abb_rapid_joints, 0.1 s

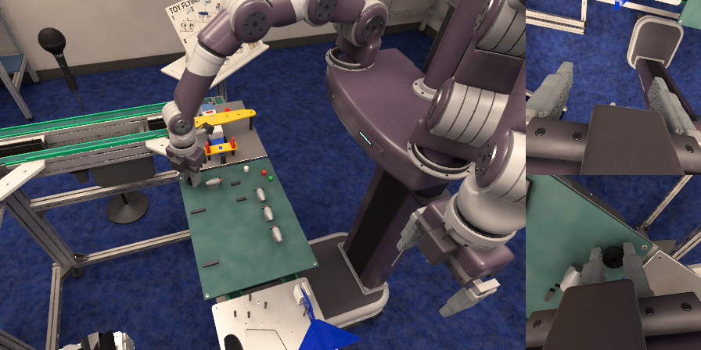R joints -8 65 17 66 0 33 -37, 536 -125 955, -1 0 -100, 70 -71 0, 25. L joints 48 -3 20 120 0 44 -48, 252 399 1234, 0 0 -100, 0 -100 0, 94. Torso joints 907. Base. Camera 563 522 1685, -23 -62 -75, -95 32 3
T_ROB_R: MoveAbsJ [-7.6,64.5,16.7,66.3,-0.3,33.0,-36.6], vmax, fine, tool0;
T_ROB_R: g_MoveTo 25.1;
T_ROB_L: MoveAbsJ [47.8,-2.7,19.5,119.7,0.0,43.5,-47.8], vmax, fine, tool0;
T_ROB_L: g_MoveTo 94.0;
Set_torso [907.1];
Set_base [0.0,0.0,0.0];

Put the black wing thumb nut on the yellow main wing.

T_ROB_R: MoveAbsJ [-7.3,59.6,17.0,69.8,-0.3,34.1,-37.8], vmax, fine, tool0;
T_ROB_R: g_MoveTo 20.0;
T_ROB_L: MoveAbsJ [47.9,-2.7,19.5,119.8,0.0,43.5,-47.9], vmax, fine, tool0;
Set_base [0.1,0.2,0.0];
